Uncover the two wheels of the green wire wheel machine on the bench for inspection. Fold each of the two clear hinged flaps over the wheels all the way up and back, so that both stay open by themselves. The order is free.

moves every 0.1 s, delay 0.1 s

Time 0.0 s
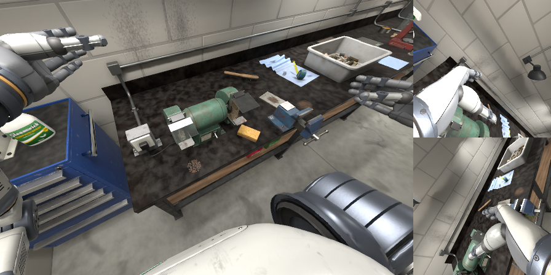C555 R588543314419515557559521578096t515488623i521606624m504606625r487607622l472604602e588589239 L445521317559505581581488442096t515512623i521394624m504394625r487393622l472396602e406573248

hold
R497502505501500497500 L506503502501500503500
R493505513504501492500 L514508506501499509500
R489509520506502488500 L522512510502498514500
R487511524507502485500 L527515511503498516500
R485512524508502483500 L529517510503499518500
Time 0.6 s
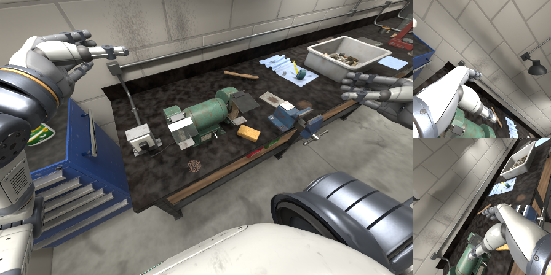C555 R585546320422522559562508578096t515488623i521606624m504606625r487607622l472604602e587591241 L452525321556512582583502444096t515512623i521394624m504394625r487393622l472396602e407574250

R485512523508502483500 L528518508503499518500
R485513522508502483500 L528519506504499518500
R485514521508502483500 L528520504504499518500
R485514519509501484500 L527521502504499518500e508504505
R485514517509501484500 L525522500504499518500e507504504
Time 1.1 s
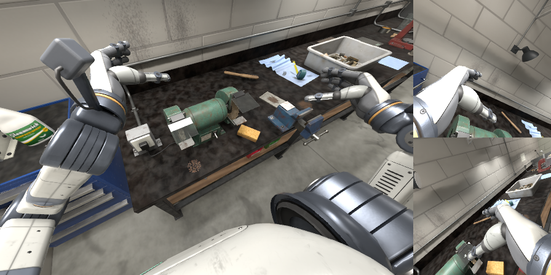C555 R577554332434536566562476575096t515488623i521606624m504606625r487607622l472604602e580597243 L467536324547525584578533447096t515512623i521394624m504394625r487393622l472396602e413576254

R485514515509501484500 L524522498505499518500e507506502
R485515514509501484500 L523524496505499518500e507507500
R485516512510501484500 L521525494505499518500
R485516511510501484500 L520526492505500518500
R485516509509501484500e485505489 L518526491504500517500
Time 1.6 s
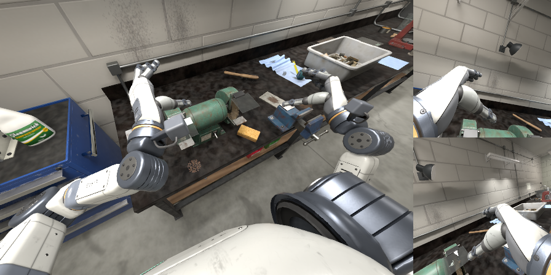C555 R569563341448542574549443566096t515488623i521606624m504606625r487607622l472604602e568603241 L480551322535532588559565453096t515512623i521394624m504394625r487393622l472396602e418581255

R485517507509501484500e495499482 L517528490504500518500
R485517505510501484500e501496478 L516529489505500518500
R486517504510501485500e503494480 L514530488505500518500
R485517503510500485500e508491481 L511531488505500518500
R484518501511500484500 L510534488505500518500
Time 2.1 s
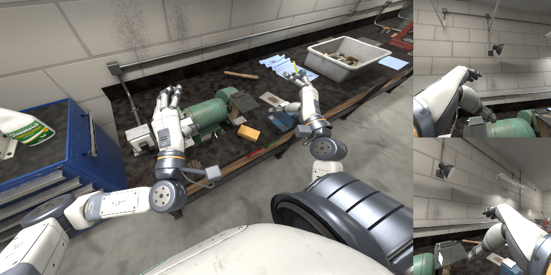C555 R561573344461541582529420553096t515488623i521606624m504606625r487607622l472604602e568601231 L488568315523534591533585460096t515512623i521394624m504394625r487393622l472396602e419585251

R487517500511501485500 L509533488505500517500
R489518500510501486500e553461494 L508533488505499516500e500506494
R490518499509500487500e540469503 L506531489504499516500
R488514498509499488500e524481507 L505528490504500514500
R491510498506500491500e512490506 L503521493503500510500
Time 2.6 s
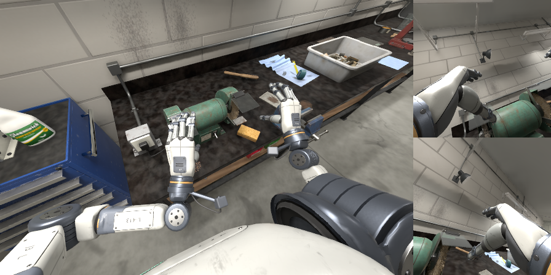C555 R554582343471534589507407537096t515488623i521606624m504606625r487607622l472604602e588586228 L491585309513531594506595468096t515512623i521394624m504394625r487393622l472396602e419588247

R496504499503500495500e505496503 L501511496
R500501500
L500500500500500500500
hold
hold
R495507508500500499500 L496507509499499501500
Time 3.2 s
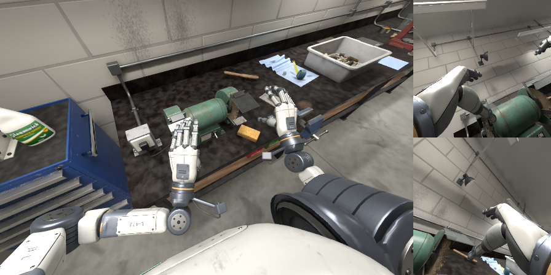C555 R553583343472533590502406535096t515488623i521606624m504606625r487607622l472604602e589585229 L492588308511530595502595470096t515512623i521394624m504394625r487393622l472396602e419589247

R491514515 L491514518499498501500
R489517519501500498500 L489518521499498501500
R489516518501499498500 L490516521499498502500
R487511521500498497500 L488511523499498502500
R485504525499498497500 L488505525499498501500e497492508
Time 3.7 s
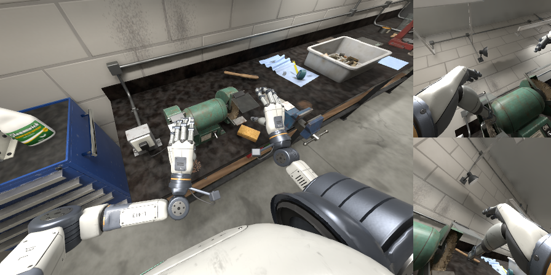C555 R548590351472533590499406534096t515488623i521606624m504606625r487607622l472604602e587590238 L487595318507532595500595468096t515512623i521394624m504394625r487393622l472396602e419588247

R487499521499498497500 L489499521500498501500
R491494513499498497500 L493493513500498501500
R496485504498498496500 L498486504497498501500
R498476500496497496500 L501478499495499501500
R498472500494497496500 L502471497492499501500
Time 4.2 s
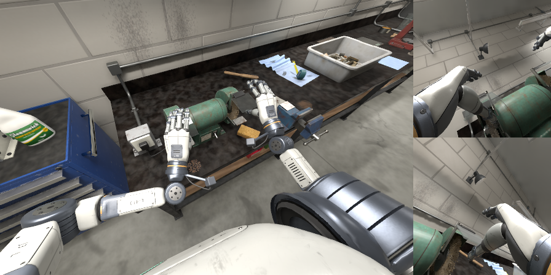C555 R543585359471539587491408538096t515487623i521606624m504606625r487607622l472604602e583595246 L483590325503536593500593464096t515513623i521394624m504394625r487393622l472396602e417584251

R497469501492497495500 L502465498490499500500e496486510
R496469504491497494500 L500463502489499500500e497482515
R494472508490498495500 L498465507488499501500e498479517
R492474514489499495500 L495467514488499501500e498476518
R490476518489500495500 L492470520488499501500t499498500e497473517
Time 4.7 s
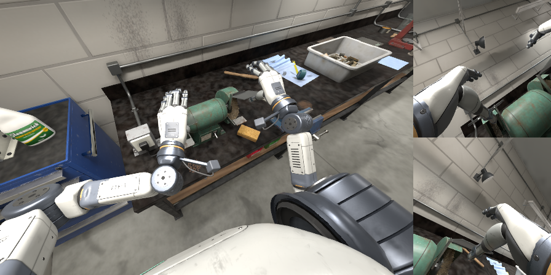C555 R540570363472555578481417552096t515487623i521606624m504606625r487607622l472604602e568603260 L482572328501554584501584446096t515513623i521394624m504394625r487393622l472396602e415574258

R488480522490500496500e492490549 L489475525488499501500e497472515
R488483523491500497500 L488479527488499501500
R489488519492500497500t500501500 L490486523489499501500
R492493514494501497500 L493494517492499501500
R496497508 L496498509496499501500
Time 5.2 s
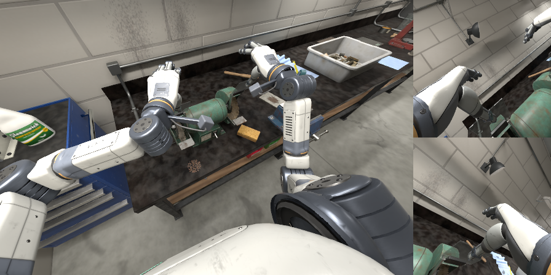C555 R535563372476568569477427564096t515487623i521606624m504606625r487607622l472604602e566597279 L477563339498569573501573431096t515512623i521394624m504394625r487393622l472396602e414563264

Rt501503501
hold
Rt501506502
Rt501507503 Lt498498500
Rt501508503 Lt498497500
Rt501509503
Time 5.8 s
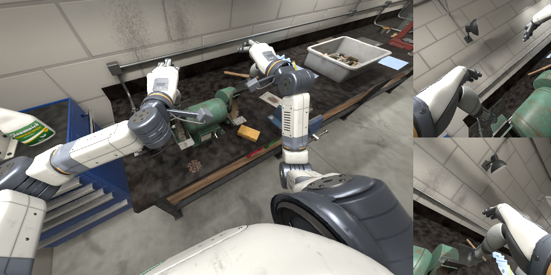C555 R535562373477569568476428565096t515483621i521606624m504606625r487607622l472604602e566596282 L476562340497570571501571430096t516513622i521394624m504394625r487393622l472396602e415562265

Rt501510503 Lt498495501
Rt501510503 Lt497494502
Rt501510503
Rt501511503
Lt497495501
Rt501511503 Lt497495500
Rt501512503
hold
Rt501512503 L499499501500500500500t497495501
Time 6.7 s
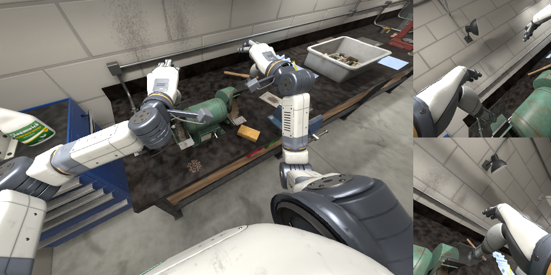C555 R535563373477570568476428566096t515486622i521606624m504606625r487607622l472604602e566596282 L476563340498570571501571430096t516511622i521394624m504394625r487393622l472396602e415562265

hold
Rt501511503
Rt501510503
Rt501509502
hold
Rt501508502
hold
Rt500506501 Lt497495501
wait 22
R505497489500500500500 L505499490498500500500
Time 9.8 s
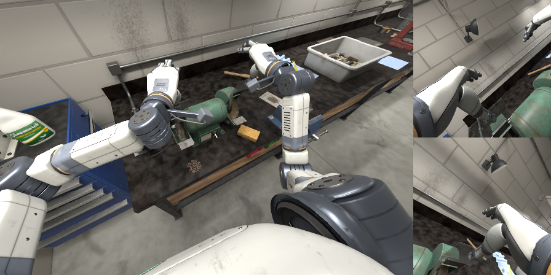C555 R535563373477570568476428566096t515486622i521606624m504606625r487607622l472604602e566596282 L476563340498571571502571429096t515512622i521394624m504394625r487393622l472396602e415562265

R514496477499500500500 L510497476496500501500e506495506
R529493474t500502501 L506494462495500502500t499500500e500492503
R542489478499501499500t500498500 L496490454494499502500t502504500e494491499
R546486486499502499500t500496500 L486488456494499502500e488491494
R542487493499502499500 L482489463495499502500t502503500e489490493
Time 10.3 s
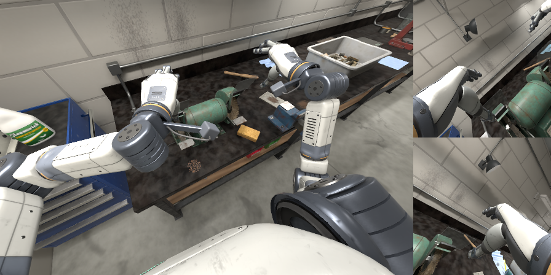C555 R552558363479571567477429567096t515489623i521606624m504606625r487607622l472604602e576594275 L476558321495576565501565424096t514511623i521394624m504394625r487393622l472396602e413558265

R526492497 L488493477
L496498492
R501500501
R500500501
L500500500
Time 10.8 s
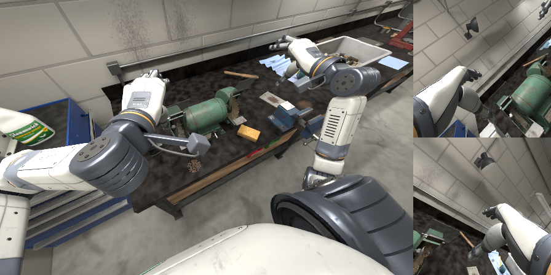C555 R559555362480571567477430567096t515488623i521606624m504606625r487607622l472604602e579592274 L473556315494578563501563422096t515512623i521394624m504394625r487393622l472396602e411557263

hold
hold
hold
hold
hold
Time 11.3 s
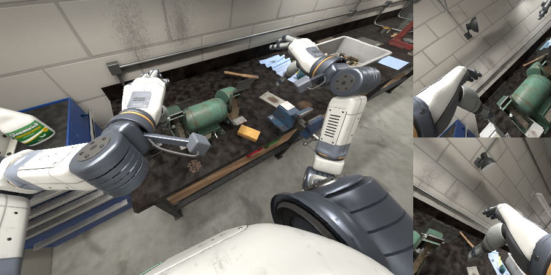C555 R559555362480571567477430567096t515488623i521606624m504606625r487607622l472604602e579592275 L473556315494578563501563422096t515512623i521394624m504394625r487393622l472396602e411557263

hold
hold
hold
hold
hold
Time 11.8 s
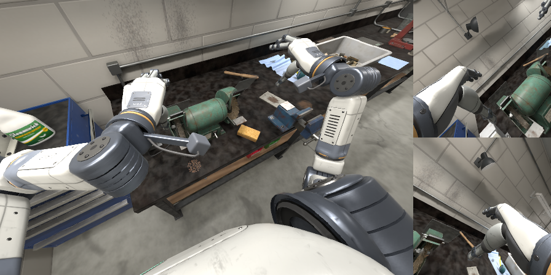C555 R559555362480571567477430567096t515488623i521606624m504606625r487607622l472604602e579592275 L473556315494578563501563422096t515512623i521394624m504394625r487393622l472396602e411557264

done
